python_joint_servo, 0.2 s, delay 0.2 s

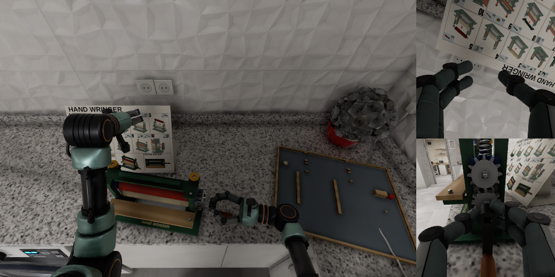R joints -9 2 85 92 -78 -15, 395 -21 105, 20 98 -5, 98 -20 2, 12, tips 0 -15 144, 12 13 145, -12 15 146. L joints 15 2 126 -3 -89 -69, 589 263 322, 78 8 -62, -27 94 -22, 34, tips 0 26 145, 12 -25 147, -12 -25 147. Torso joints 898. Base. Head 0 49. Camera 131 0 757, 66 0 -75, 0 -100 0
right.servo_j([-0.161, 0.032, 1.480, 1.602, -1.365, -0.268])
right.gripper.move(0.012)
right.move_thumb(0.000, -0.015, 0.144)
right.move_index(0.012, 0.013, 0.145)
right.move_middle(-0.012, 0.015, 0.146)
left.servo_j([0.255, 0.036, 2.195, -0.054, -1.550, -1.205])
left.gripper.move(0.034)
left.move_thumb(0.000, 0.026, 0.145)
left.move_index(0.012, -0.025, 0.147)
left.move_middle(-0.012, -0.025, 0.147)
torso.move(0.898)
base.move(0.000, 0.000, 0.000)
head.move(0.001, 0.850)

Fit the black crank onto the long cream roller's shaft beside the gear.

right.servo_j([-0.156, 0.002, 1.479, 1.570, -1.361, -0.264])
right.gripper.move(0.000)
right.move_thumb(0.000, 0.007, 0.133)
right.move_index(0.012, -0.004, 0.138)
right.move_middle(-0.012, -0.006, 0.136)
head.move(-0.002, 0.850)
